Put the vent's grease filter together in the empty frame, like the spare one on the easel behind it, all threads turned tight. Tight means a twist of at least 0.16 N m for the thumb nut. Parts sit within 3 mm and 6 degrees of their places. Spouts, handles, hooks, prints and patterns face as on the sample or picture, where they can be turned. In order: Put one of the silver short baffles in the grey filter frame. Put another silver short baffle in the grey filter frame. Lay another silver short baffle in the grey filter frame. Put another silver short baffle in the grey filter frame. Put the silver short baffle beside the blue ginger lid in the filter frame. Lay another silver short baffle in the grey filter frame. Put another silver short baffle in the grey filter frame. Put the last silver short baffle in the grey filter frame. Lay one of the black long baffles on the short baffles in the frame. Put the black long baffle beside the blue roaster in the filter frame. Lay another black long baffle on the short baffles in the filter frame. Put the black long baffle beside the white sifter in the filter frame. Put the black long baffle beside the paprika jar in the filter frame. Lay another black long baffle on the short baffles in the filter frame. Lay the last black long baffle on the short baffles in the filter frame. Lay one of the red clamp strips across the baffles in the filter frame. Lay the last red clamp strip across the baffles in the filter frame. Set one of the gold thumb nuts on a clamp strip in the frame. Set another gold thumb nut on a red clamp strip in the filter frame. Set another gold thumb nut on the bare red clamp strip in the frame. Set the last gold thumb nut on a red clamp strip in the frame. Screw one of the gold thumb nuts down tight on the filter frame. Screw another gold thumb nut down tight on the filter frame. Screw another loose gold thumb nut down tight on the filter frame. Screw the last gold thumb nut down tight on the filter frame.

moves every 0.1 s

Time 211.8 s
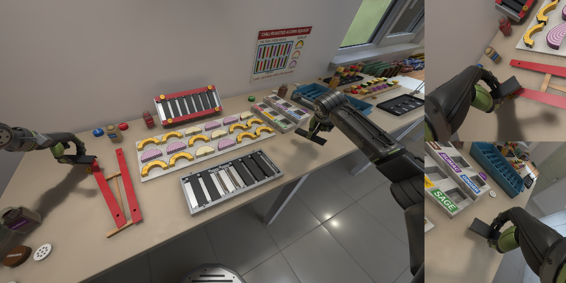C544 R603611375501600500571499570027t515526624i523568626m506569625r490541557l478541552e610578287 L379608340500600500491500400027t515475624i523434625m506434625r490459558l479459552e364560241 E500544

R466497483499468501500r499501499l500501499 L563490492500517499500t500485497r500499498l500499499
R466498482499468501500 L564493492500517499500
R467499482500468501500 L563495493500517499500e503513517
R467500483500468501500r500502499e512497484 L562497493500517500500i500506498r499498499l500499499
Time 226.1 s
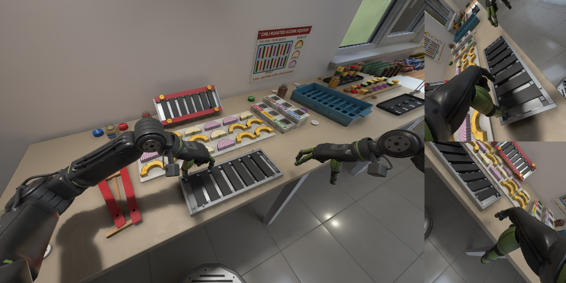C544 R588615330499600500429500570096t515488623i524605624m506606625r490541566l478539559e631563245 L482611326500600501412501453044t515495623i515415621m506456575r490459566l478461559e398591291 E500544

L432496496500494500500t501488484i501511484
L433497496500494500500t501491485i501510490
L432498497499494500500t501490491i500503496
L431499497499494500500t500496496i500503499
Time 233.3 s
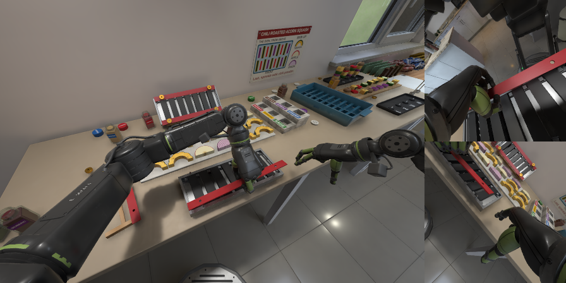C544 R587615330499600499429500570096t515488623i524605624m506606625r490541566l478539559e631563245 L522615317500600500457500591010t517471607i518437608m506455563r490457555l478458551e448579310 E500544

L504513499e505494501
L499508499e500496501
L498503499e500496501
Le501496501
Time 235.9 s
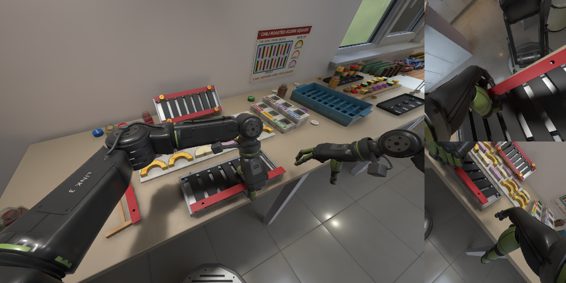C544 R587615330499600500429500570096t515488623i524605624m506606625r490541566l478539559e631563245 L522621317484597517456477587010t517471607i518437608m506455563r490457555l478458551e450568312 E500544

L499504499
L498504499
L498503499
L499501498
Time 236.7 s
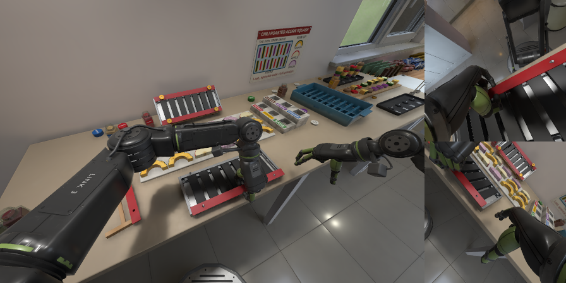C544 R587615330499600500429500570096t515488623i524605624m506606625r490541566l478539559e631563245 L522624317484597517456477587010t518470606i518435610m506455563r490457555l478458551e451570312 E500544

L499502499
hold
hold
L499498499t500494497i501509495
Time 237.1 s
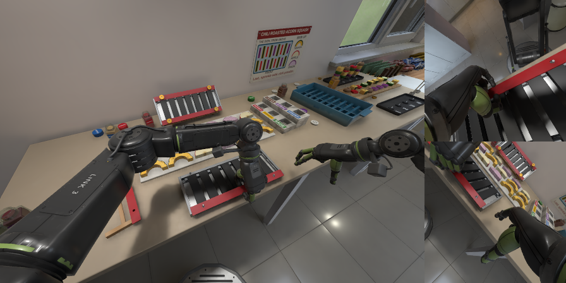C544 R587615330499600500429500570096t515488623i524605624m506606625r490541566l478539559e631563245 L522625317483597517456477587010t518470606i518435610m506455563r490457555l478458551e451570312 E500544

L499497499t500497498i500504498
Lt500501500i500499500
L498495499t500503500i500497500
L496485500500499500500t500505501i500495500
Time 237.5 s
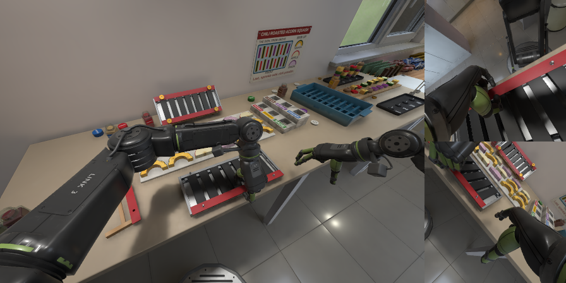C544 R587615330499600500429500570096t515488623i524605624m506606625r490541566l478539559e631563245 L522623317483597517456477587013t517473606i518433610m506455563r490457555l478458551e451570312 E500544

L491476501499496500500t499506500i499494499m500501504r500501502l500501501e492485503
L471477503498487499500t499505500i499494499m500501506r500502506l501502506
L450482506498478497500i499496499m500500506r500501504l500501504
L438489509498474496500t500502500i499498499m500500506r501503504
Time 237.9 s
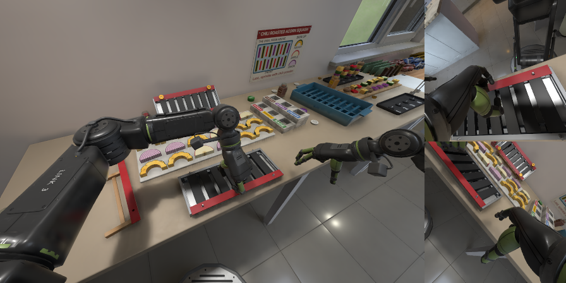C544 R587615330499600500429499570096t515488623i524605624m506606625r490541566l478539559e630563245 L507614319483598511436480574022t516478606i517427609m506455569r490458560l478460555e435565313 E500544

R498498499 L435496509498472496500m500501505r500502504l500500502e426503484
L436499508498471496500i500501499m500501504e429502476
L436500507498471497500r500500502e431501468
L436500507499472497500r500500502l501500502e436499462
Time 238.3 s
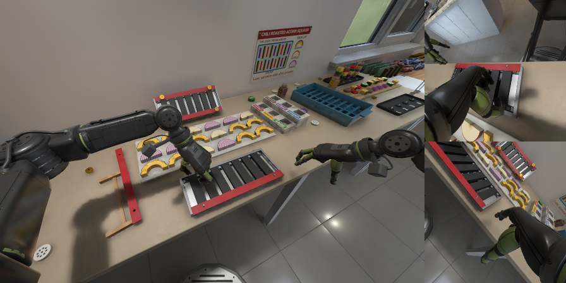C544 R588615330499600499429500570096t515488623i524605624m506606625r490541566l478539559e631563244 L479614322486599502409487540022t517479606i517427607m506456574r490460564l478460557e403567302 E500544

L436499508500472496500
L435499508500472496500r500499501
L435499508500472496500r500499501l500500501
L434500508501472496500
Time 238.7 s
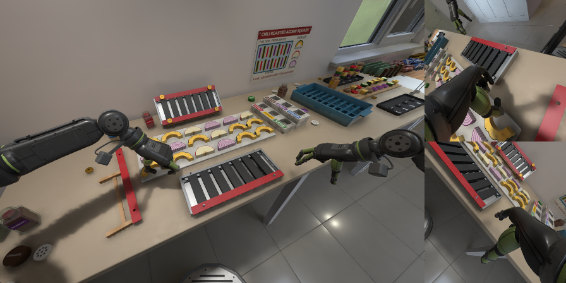C544 R588615330499600500429500570096t515488623i524605624m506606625r490541566l478539559e631563245 L452614326494600498400494498022t517479606i517427607m506456574r490460566l479460559e379566281 E500544

L435500508502472497500l500501501
L437500507502472497500e475488451
L440501506502473497500
L449506505502478498500
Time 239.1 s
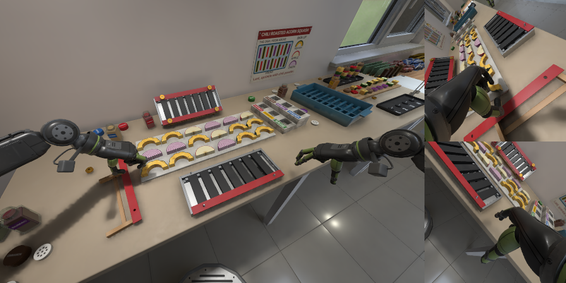C544 R588615331499600500429500570096t515488623i524605624m506606625r490541566l478539559e632563245 L426615329500600499409500458022t517479606i517427607m506456574r490460566l478461560e368562259 E500544

L462511504502484499500
L478513502501490500500
L491513500
L498508500
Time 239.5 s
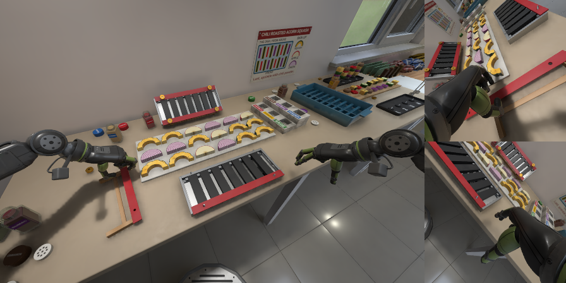C544 R588615331499600500429500570096t515488623i524605624m506606625r490541566l478539559e632563245 L417620330501600500415501447022t517479606i517427607m506456574r490460566l478461560e366562252 E500544

L500503499
L500500499501500500500
hold
hold
hold
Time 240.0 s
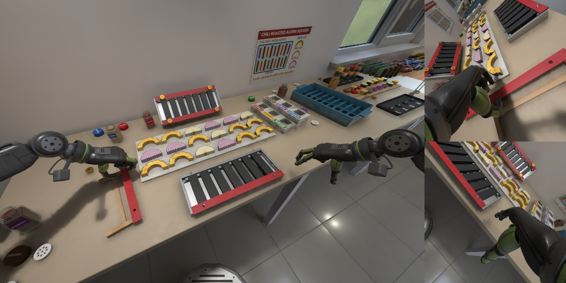C544 R588615331499600500429500570096t515488623i524605624m506606625r490541566l478539559e632563245 L417621331501600501415501447022t517479606i517427607m506456574r490460566l478461560e366562252 E500544

hold
L501498499
hold
L501499499
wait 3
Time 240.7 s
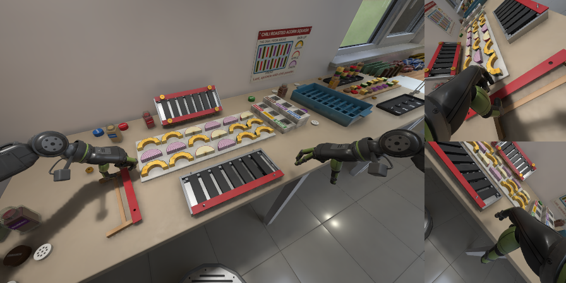C544 R588615331499600500429500570096t515488623i524605624m506606625r490541566l478539559e632563245 L418621331501600501415501447022t517479606i517427607m506456574r490460566l478461560e366562252 E500544

L500505499499499501500
L500511498499498501500
L500513498
L500512498500499500500t501495500i501505500
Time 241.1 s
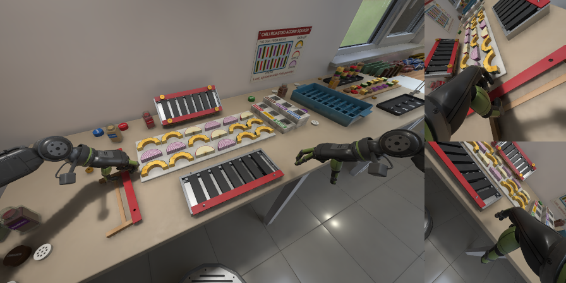C544 R588615331499600500429500570096t515488623i524605624m506606625r490541566l478539559e631563245 L418626330500600500416500445022t517479606i517428607m506456574r490460566l478461560e366563252 E500544

L500510499
L500508499i500505500
L500505499t500498500i500505500
Lt500498500i500505500
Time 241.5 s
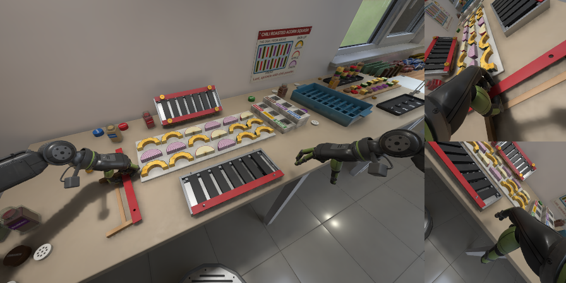C544 R588615331499600500429500570096t515488623i524605624m506606625r490541566l478539559e632563245 L418629330500600500417500445013t517474607i517435608m506456574r490460566l478461560e366564253 E500544

Lt500498500i501505500
Lt500501500i500501500
Lt500498499i501503499m500500499r500500499l501500499
Lt500494498i501505497m500500497r500500497l501500497
L500497499t500493497i501507496
L500489499i501506497m500500497r500500497l501500497
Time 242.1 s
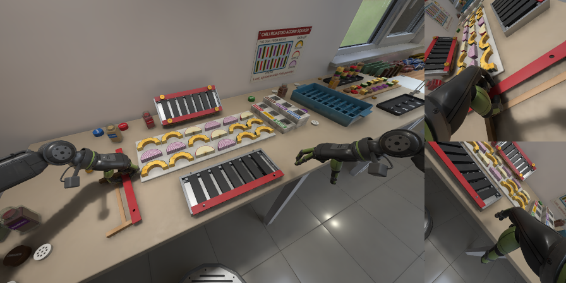C544 R588615331499600500429500570096t515488623i524605624m506606625r490541566l478539559e632563245 L418629330500600500417500445011t517472606i518437607m506456571r490460564l479461557e366564253 E500544

L500480499t501493497i501508497m500500497r500500497
L500473499t501493497m500500497r500500497l501499498
L500470500i501507498m500500497r500500497l500500498
L500476499
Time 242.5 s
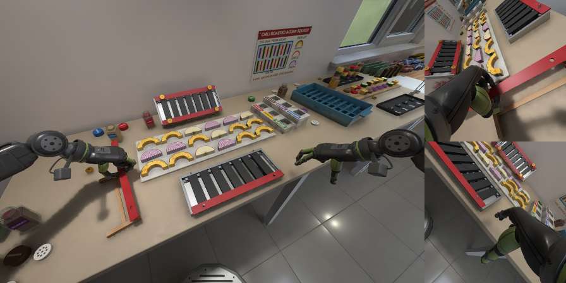C544 R588615331499600500429500570096t515488623i524605624m506606625r490541566l478539559e632563245 L418618330500600500417500445010t518472607i518438607m506456568r490460560l479461554e366562251 E500544

L500484499m500500497r500499497l500500498
L500492499
Lt500493495m500500497r500499498l500499498
hold
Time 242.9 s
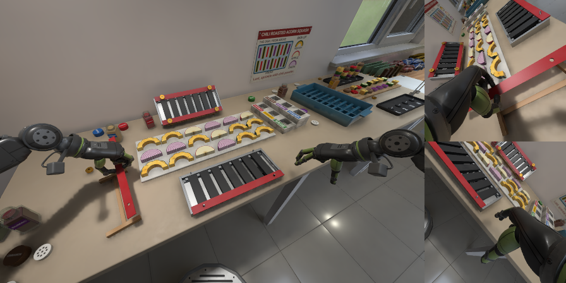C544 R588615331499600500429500570096t515488623i524605624m506606625r490541566l478539559e632563245 L418614330500600500417500445010t518472608i518438607m506456564r490459558l479460552e366561251 E500544

Lm500499498r499499499l500499499
B500499501
B499495508
Lr500499499l500499499 B497488522
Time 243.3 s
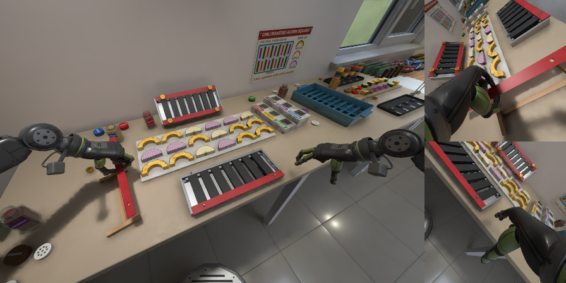C544 R588615331499600500429500570096t515488623i524605624m506606625r490541566l478539559e632563245 L418615330500600500417500445010t518471607i518437607m506455562r490458557l478459551e366561251 E500544

B496479539
L503497498 B495471552
B494465561
B494462567
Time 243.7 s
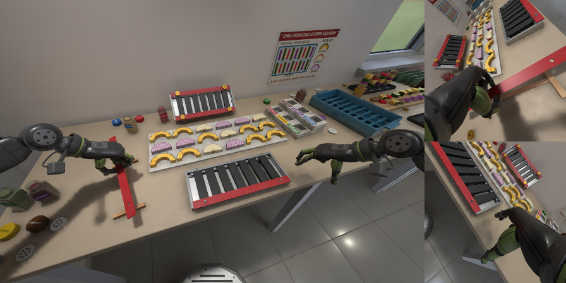C544 R589615331499600500429500570096t515488623i524605624m506606625r490541566l478539559e632563245 L418615330500600500417500445010t517471607i518437607m506455562r490458556l478458550e367561251 E500544

B494461569
B494462567
B494467560
B495473550
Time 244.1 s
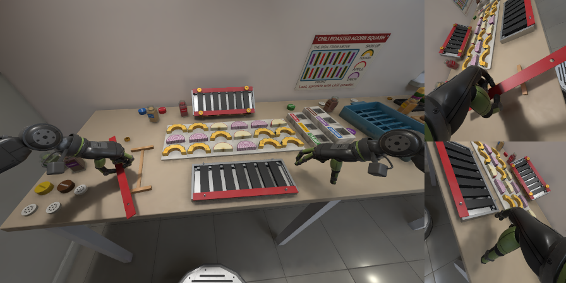C544 R588615331499600500429499570096t515488623i524605624m506606625r490541566l478539559e631563245 L417614330500600500417499445010t517471607i518437607m506455562r490458556l478458550e365561251 E500544

B497480537
B498488521
Lt501492495i501506499r500499500
hold
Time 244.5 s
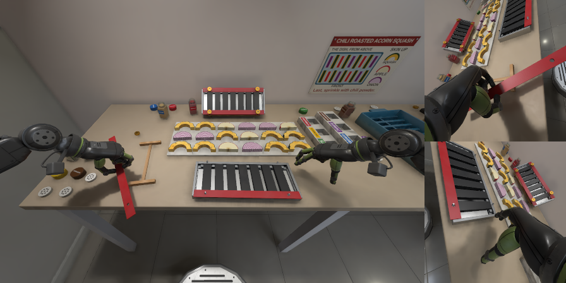C544 R588615331499600499429500570096t515488623i524605624m506606625r490541566l478539559e630563245 L417614330500600500417500445010t518471607i518437607m506455562r490457556l478458550e365561251 E500544

hold
hold
R502500499500501500500
hold
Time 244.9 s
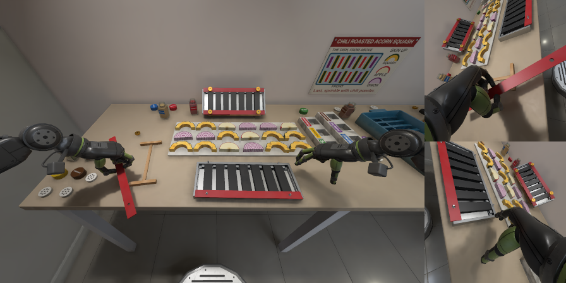C544 R588615331499600499429500571096t515488623i524605624m506606625r490541566l478539559e632563245 L418615330500600500417500445010t518471607i518437608m506455562r490457556l478458550e366561251 E500544

hold
hold
R499498499
hold
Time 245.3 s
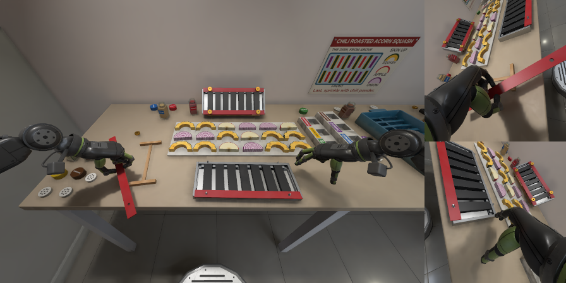C544 R588615331499600499430500571096t515488623i524605624m506606625r490541566l478539559e632563245 L418615330500600500417500445010t518471607i518437608m506455562r490457556l478458550e366561251 E500544

R500496499t500509501i500490501m500490500 L504497499500499500500
R500489499t500511501i500488501m500488500 L514493501500497500500
R500482499t500514501i500488500m500488500 L524491503500494500500
R501477499t500512500i500490499m500488500 L531492503500492500500
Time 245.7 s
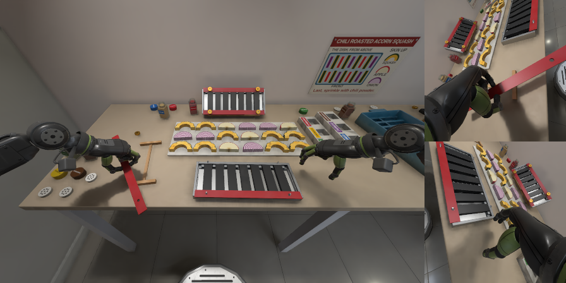C544 R588609331499600499429500571076t515502624i524591625m506593625r490541566l478539559e632562245 L425612331500600499420499440010t518471607i518437608m506455562r490457556l478458550e366562254 E500544

R501478499t500512500i500489500m501488500 L535493504500491500500
R500483499t500513500i500488500m501488500 L537494504501491500500
R499489500t500512500i500487500m500488500 L536495504501491500500
Rt500506500i500498500m500493500 L536497504500491500500
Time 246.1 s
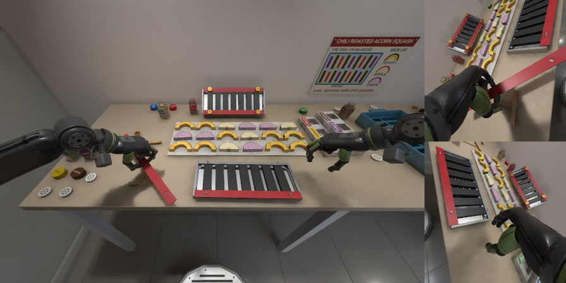C544 R588603331499600500429500571045t515517624i524576625m506577625r490541566l478539559e631562245 L441610334499600500429500429010t518471607i518437608m506455562r490457556l478458550e369563263 E500544

R500498499t500503500i500499500m500498500 L536497504500490499500
Rt500499500i500498500m500498500 L537497504500490499500e515503529
Rt500503500i500495500m500496500 L536497503500491500500e518502531
Ri500499500m500498500 L536498503500491500500e519502531
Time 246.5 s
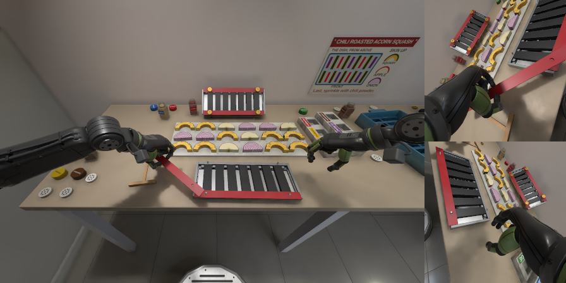C544 R588604331499600499429500571040t515519625i524574625m506573625r490541566l478539559e631562245 L457610336500600500440500420010t518471607i518437608m506455562r490457556l478458550e376565275 E500544

Rt500502500i500498500m500498500 L536499504500490500500
Rt500504500i500497500m500498500 L536498504500490500500
Rt500501500i500498500m500499500 L536498504500491500500
Rt500501500 L535499504500491500500
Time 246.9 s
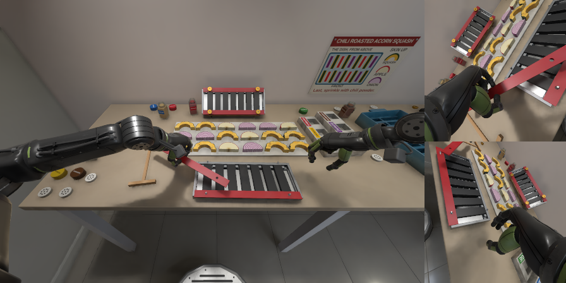C544 R588603331499600499429500571035t515522625i524572625m506572625r490541566l478539559e631562245 L473609338500600500452500412010t518471607i518437608m506455562r490457556l478458550e387567290 E500544

L535499504500490500500
L536500504501490500500
L535500504501491500500e538500525
L535500503500491500500
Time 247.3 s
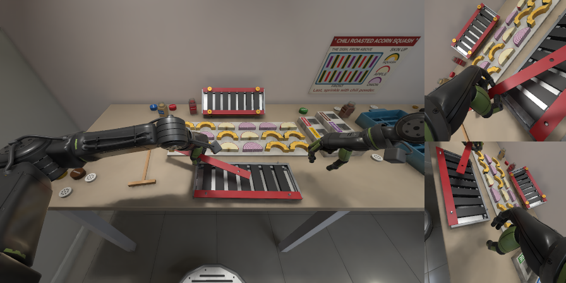C544 R588603330499600499429500571036t515521625i524572625m506572625r490541566l478539559e631562245 L489610340500600500466500406010t518471607i518437608m506455562r490457556l478458550e403568302 E500544

L535500504500491500500
L536501504500491500500
L535501504501491500500
L535502503501491500500
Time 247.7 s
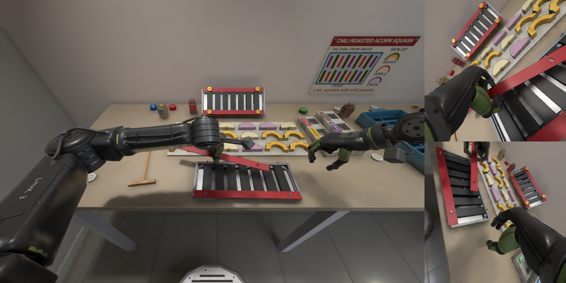C544 R588603330499600499429500571036t515521625i524572625m506572625r490541566l478539559e631562245 L505611343500600500480500402010t518471607i518437608m506455562r490457556l478458550e421569309 E500544

L534503503500491500500
L534503504500491500500e542500506
L534504504501491500500e543499504
L532507503501491500500e542502501
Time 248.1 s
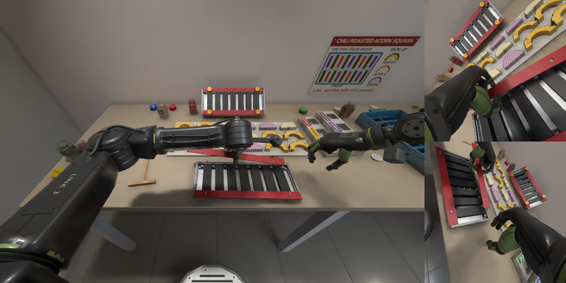C544 R588603330499600499429500571036t515521625i524572625m506572625r490541566l478539559e631561245 L521613345499600500493500400010t518471607i518437608m506455562r490457556l478458550e440570312 E500544

L526511502501493500500e533506498
L513512501e518506498
L502512499500499499500
L498506499
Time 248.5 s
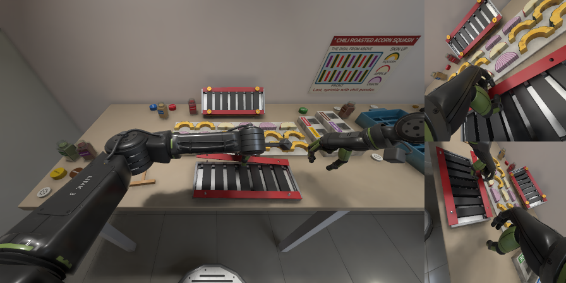C544 R588603330499600499429500571036t515521625i524572625m506572625r490541566l478539559e631562245 L526619346500600500499500400010t518471607i518437608m506455562r490457556l478458550e448573312 E500544

L498501500
L499499499
hold
hold
